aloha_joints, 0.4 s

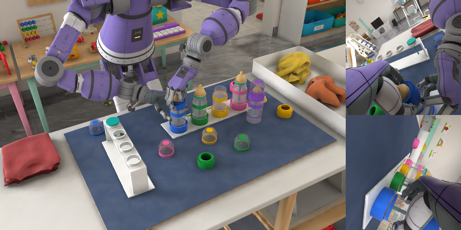R joints 71 50 -98 118 -56 -33 27, 455 -33 74, 95 12 -28, -13 99 0, 50, tips 16 15 124, 24 80 126, 5 80 126, -10 43 56. L joints 116 32 -105 106 81 -39 6, 465 -31 139, 0 0 -100, -32 95 0, 48, tips 24 -15 124, 22 -79 125, 4 -77 125, -10 -43 56. Torso joints 420. Base. Camera 1401 -518 841, -73 36 -58, 47 88 -4
[2.023, 0.557, -1.833, 1.855, 1.410, -0.673, 0.108, 0.50, 0.024, -0.015, 0.124, 0.022, -0.079, 0.125, 0.004, -0.077, 0.125, -0.010, -0.043, 0.056, 1.243, 0.880, -1.702, 2.068, -0.979, -0.579, 0.470, 0.52, 0.016, 0.015, 0.124, 0.024, 0.080, 0.126, 0.005, 0.080, 0.126, -0.010, 0.043, 0.056, 0.420, 0.000, 0.000, 0.000]

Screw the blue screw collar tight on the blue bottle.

[2.020, 0.557, -1.829, 1.846, 1.444, -0.673, 0.055, 0.54, 0.024, -0.014, 0.124, 0.022, -0.080, 0.125, 0.004, -0.079, 0.125, -0.010, -0.042, 0.056, 1.246, 0.889, -1.699, 2.068, -1.000, -0.549, 0.489, 0.55, 0.016, 0.013, 0.124, 0.024, 0.081, 0.126, 0.005, 0.081, 0.127, -0.010, 0.043, 0.057, 0.420, 0.000, 0.000, 0.000]
